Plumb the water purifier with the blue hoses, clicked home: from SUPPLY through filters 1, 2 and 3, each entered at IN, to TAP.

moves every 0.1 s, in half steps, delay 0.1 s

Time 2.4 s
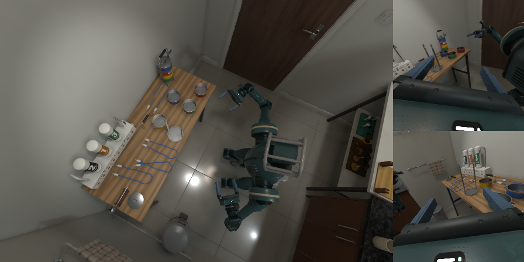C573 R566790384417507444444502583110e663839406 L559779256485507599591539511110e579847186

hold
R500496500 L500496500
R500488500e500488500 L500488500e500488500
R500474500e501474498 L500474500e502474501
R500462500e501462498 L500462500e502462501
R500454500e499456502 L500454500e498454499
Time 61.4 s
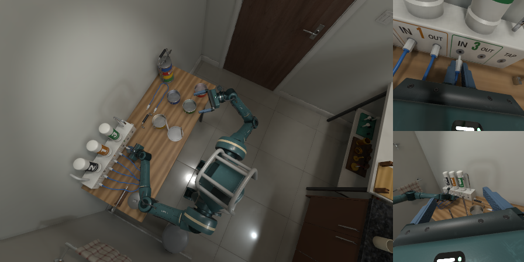C573 R514750366403507475475502597110e614799354 L394834317428557539547500588015e445784223

hold
L494502504
L488502507
L489502508
L493500505
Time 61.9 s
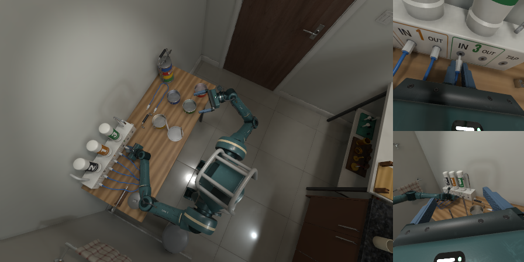C573 R514750366403507475475502597110e614799354 L392834318428557539547500588015e446784225

L492500503
L492498503
L491498505
L488498506
hold
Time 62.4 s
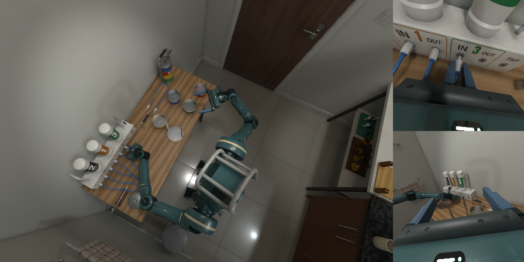C573 R515749366403507475475501597110e614799354 L392834318428558538547500588015e446784226

hold
L495498502
L501496498
L503496499
L501496498499500502500
L497498501
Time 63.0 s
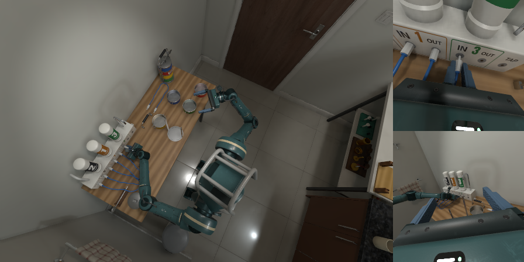C573 R514750366403507475475502597110e614799354 L392834318428557539547500588015e446784225

L494500504
L491500505
L491498505
hold
hold
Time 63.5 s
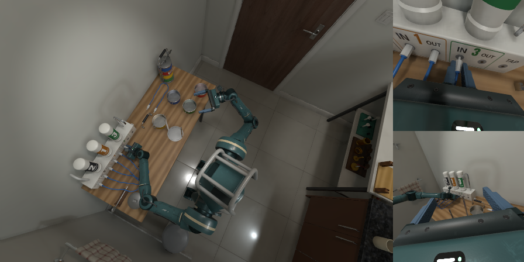C573 R514749366403507475475501597110e614799354 L391834319428558538547500588015e446784226

L486500506
L476500513
L470500516
L465500517
L459498520
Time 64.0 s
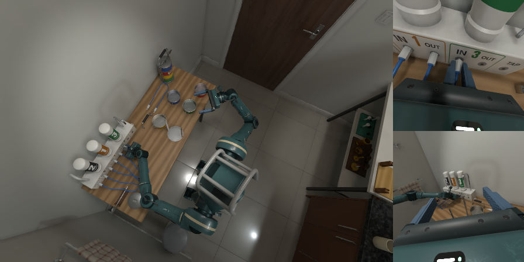C573 R515749365403507475475501597110e614799354 L389834320428559537546501589015e448784230

L456498521
hold
hold
L480496508
L495496502
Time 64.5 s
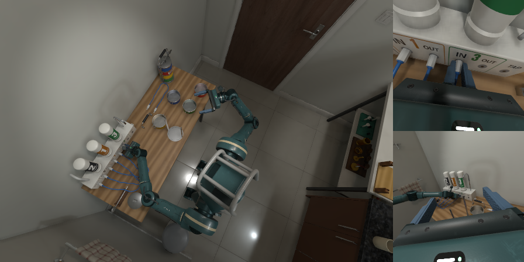C573 R515749365403507475475501597110e614799354 L388834320429560536546501589014e448784231

L501496498e494496486
L505498498
L505498498
hold
hold
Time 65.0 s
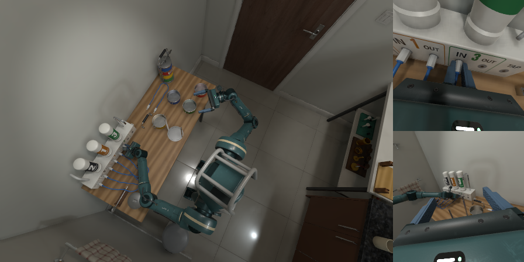C573 R514750366403507475475502597110e614799354 L388834320428558538547500588014e447783229

L506498496502500501523
hold
hold
hold
hold
hold
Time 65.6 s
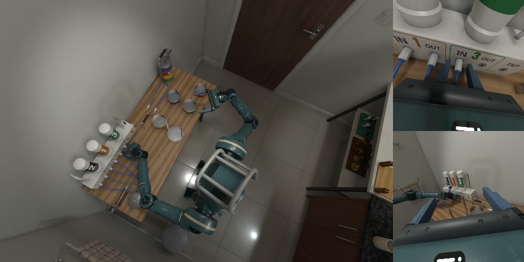C573 R514750366403507475475502597110e614799354 L389834320428557539547500588037e446783228

L503488493
L510466480
L509452458
L505454431498498499500
L497460414
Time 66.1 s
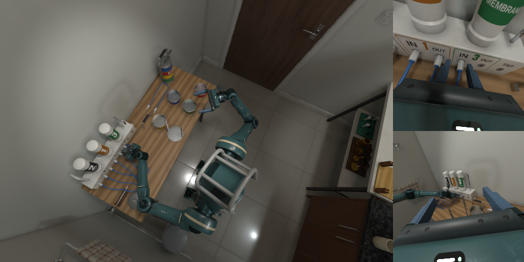C573 R514750366403507475475502597110e614799354 L390827313427557538547500588037e442779217

L492468407500496500500
L488476405501496498500e491478409
L485482402e496476407
L485488402498498499500
L486492400498496499500
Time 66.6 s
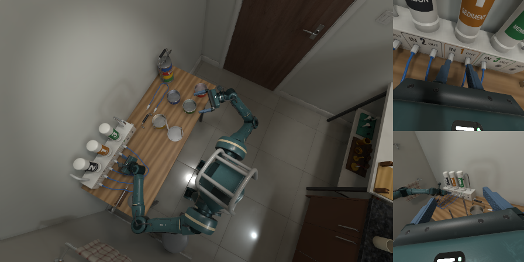C573 R514750366403507475475502597110e614799354 L388819287427558536544500590037e440774192

L484492404
L484496401498498499500
L484498401498496499500e524484423
L484500404e528482425
L484502401501496498500e534486425
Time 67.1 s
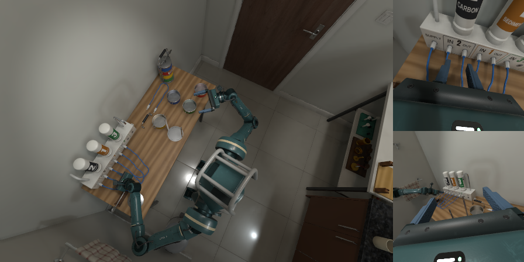C573 R514749366403507475475502597110e614799354 L384818261426559533542501591037e446771169

L484506401e537486429
L483506403498498499500
L483510403498498499500
L484514404499496497500
L484520404
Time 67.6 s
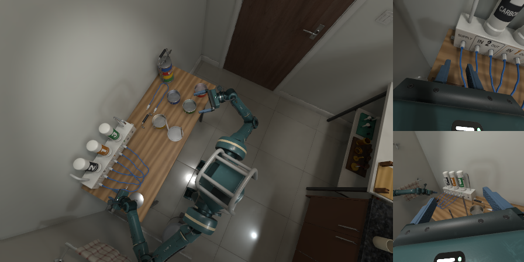C573 R514750366403507475475502597110e614799354 L379820234426560532539500592037e457768152

L485526411500498500500
L487532422500498500500
L491536445
L495534469498498499500
L498524486
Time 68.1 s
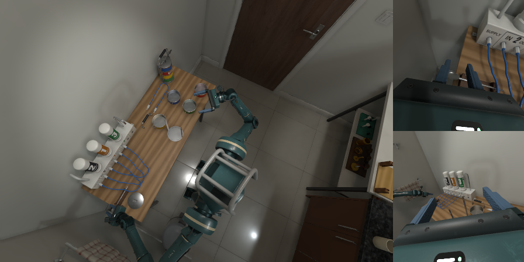C573 R514750366403507475475502597110e614799354 L376828214426560530538500593037e464768145

L499512497
hold
hold
hold
L502504492
L504510482
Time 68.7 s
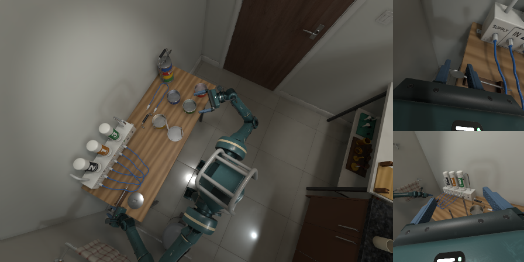C573 R514750366403507475475502597110e614799354 L376830213426561529537500593037e464768145

L504514478
L504514482
L503512486
L502510492
L502510496
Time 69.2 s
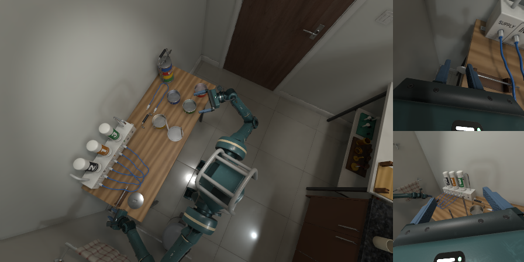C573 R514750366403507475475502597110e614799354 L377833208426561529537500593037e466768144

L501508498
L500504500
hold
L500500500
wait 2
L500502500
L500506500
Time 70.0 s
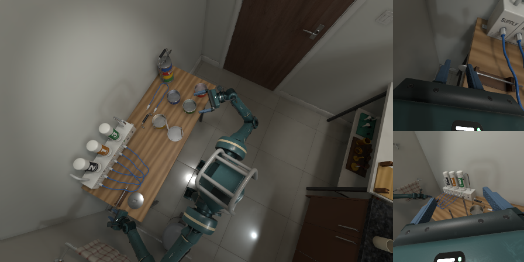C573 R514750366403507475475502597110e614799354 L377835208426561529537500593037e466769144

L500506500
L503506499
hold
hold
hold
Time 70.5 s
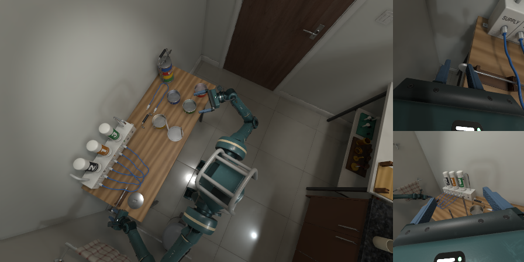C573 R514750366403507475475502597110e614799354 L377836208426561529537500593037e465769144

hold
L497474501500498500500
L497444501500494500500
L495420502500488500500
L492412503499482497500
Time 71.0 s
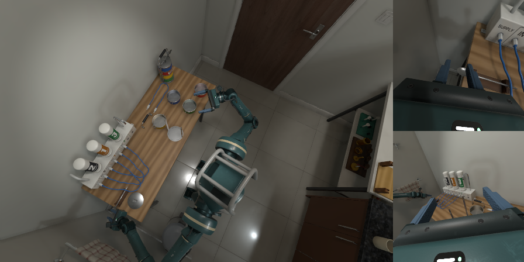C573 R514750366403507475475502597110e614799354 L377826208425560526533500594037e467767142

L488406506500476496500e488478506
L488406506500474496500
L488404507499472497500
L489408508500472496500
L488406507500472496500
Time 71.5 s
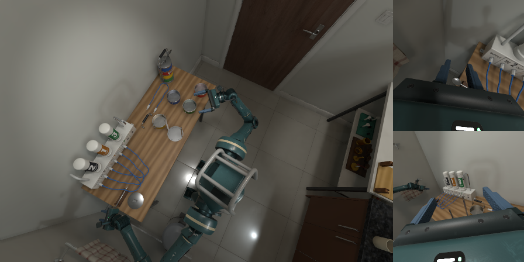C573 R514750366403507475475502597110e614799354 L374800210423563507509500600037e462762146

L487408505500472496500
L487406505502470496500
L488408506502470496500e464466547
L489408508499470497500
L489408508499470497500
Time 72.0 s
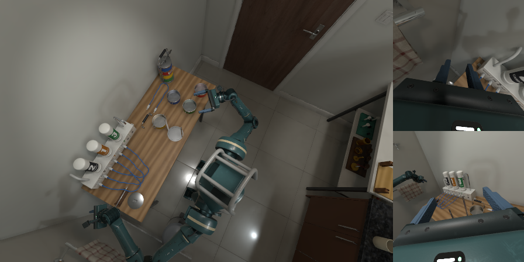C573 R514749366403507475475501597110e614799354 L370775211426566487482500598037e452755158

L490416506500472496500
L491426505502474496500
L494446504501480498500
L496464503501486498500
L497480501500492500500
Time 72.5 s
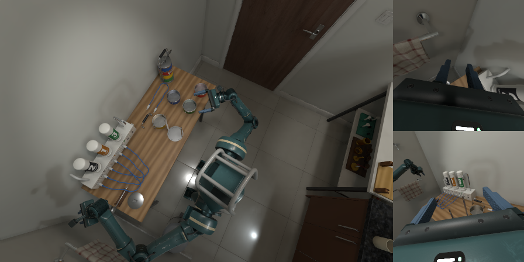C573 R514750366403507475475502597110e614799354 L368757212433568472462500592037e446747171

hold
hold
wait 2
B500498499
B501495498
B501493497
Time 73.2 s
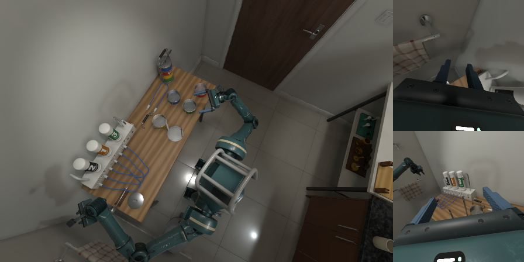C573 R515749366403507475475501597110e614799355 L368756213433568471461500592037e446746173

B502491497
B502489496
B502487494
B503485493
B503483493
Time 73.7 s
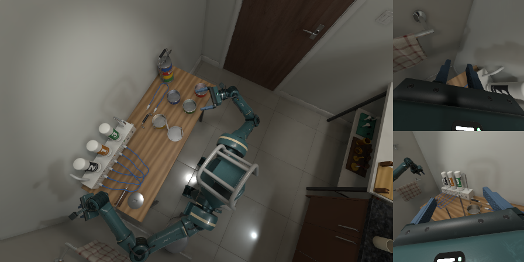C573 R518750373403507477477502597110e618799360 L369756222432568472462500593037e447746181

B504481492
B504479491
B504478490
B504476490
B505474489
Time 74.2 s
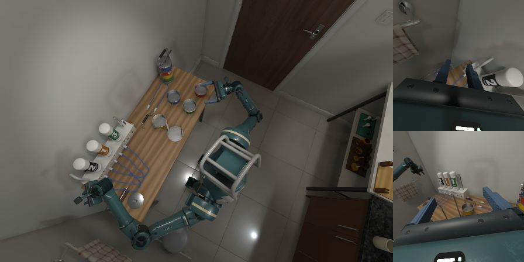C573 R526750385402507480480502598110e625799369 L372756239431568475465500594037e448746196

B505471488
B505470487
B506469487
B506468486
B506466486
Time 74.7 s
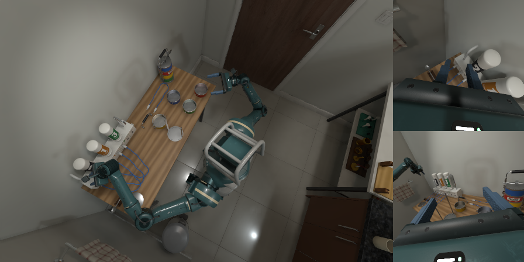C573 R537749401401507485485501599110e636799381 L376756263430568478470500595037e450746217

B506465485
B507464485
B507463484
B507462484
B507461483
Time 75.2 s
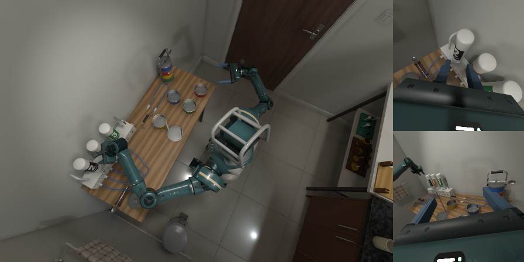C573 R552750421401507491491502600110e650799395 L383756292429568482475500597037e455746243

B507461483
B507460483
B507460484
B507460483
B507460483
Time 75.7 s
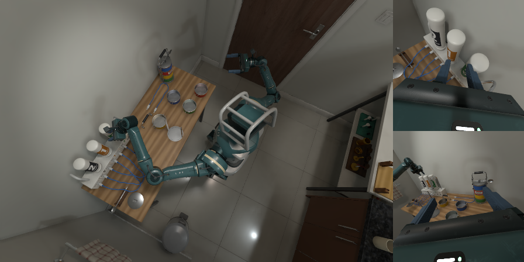C573 R570750442400507497497502600110e666799410 L393756324428568486482500598037e461746270

B507460483
B507459483
B507460483
B507460483
B507460483
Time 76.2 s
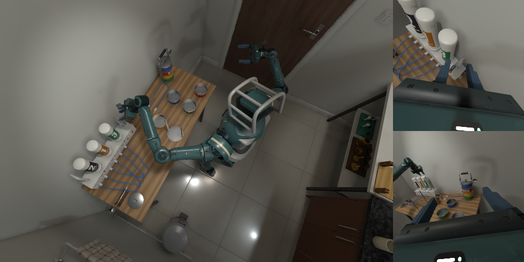C573 R589750461400507503504502600110e683799424 L405756356427568491488500599037e470746297

B507461483
B507462484
B507463484
B507464485
B506465485
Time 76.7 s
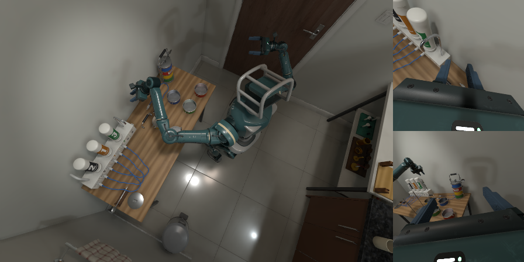C573 R609750479401507510510502600110e700799435 L419756385427568496494500600037e479746322

B506465485
B506467486
B506469487
B505470487
B505471488
